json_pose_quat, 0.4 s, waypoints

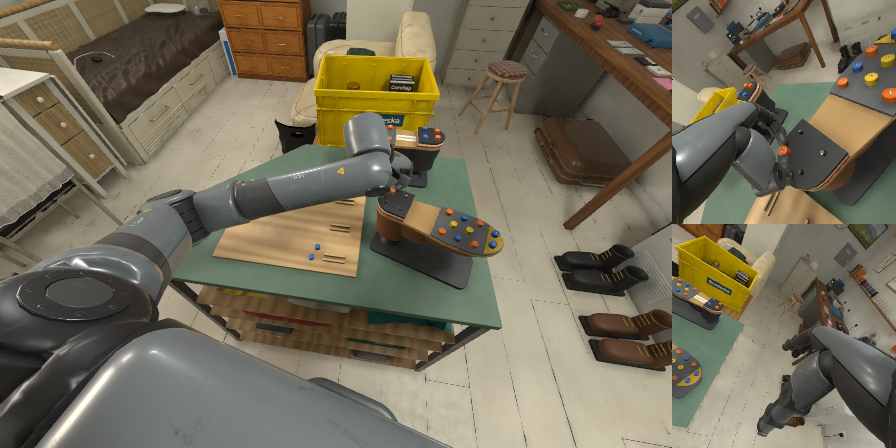R 505 -335 1282, 0 0 -100, 100 0 0, 96, tips 17 -13 122, 29 106 123, 6 107 125, -18 107 121. L 590 63 909, 1 0 -100, -92 39 0, 4, tips 18 -31 107, 25 -57 109, 6 -45 65, -13 -42 58. Base. Head 21 53. Camera 120 27 1369, 57 22 -79, 36 -93 0
{"right": {"position": [0.505, -0.335, 1.282], "rotation": [0.000, -0.707, -0.707, 0.000], "gripper": 0.096, "thumb": [0.017, -0.013, 0.122], "index": [0.029, 0.106, 0.123], "middle": [0.006, 0.107, 0.125], "ring": [-0.018, 0.107, 0.121]}, "left": {"position": [0.590, 0.063, 0.909], "rotation": [0.004, -0.553, 0.833, 0.000], "gripper": 0.004, "thumb": [0.018, -0.031, 0.107], "index": [0.025, -0.057, 0.109], "middle": [0.006, -0.045, 0.065], "ring": [-0.013, -0.042, 0.058]}, "base": [0.000, 0.000, 0.000], "head": [0.369, 0.918]}

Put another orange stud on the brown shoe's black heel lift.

{"right": {"position": [0.506, -0.335, 1.282]}, "left": {"position": [0.590, 0.062, 0.909], "gripper": 0.009, "thumb": [0.018, -0.027, 0.107], "index": [0.025, -0.061, 0.109], "middle": [0.006, -0.044, 0.065]}}
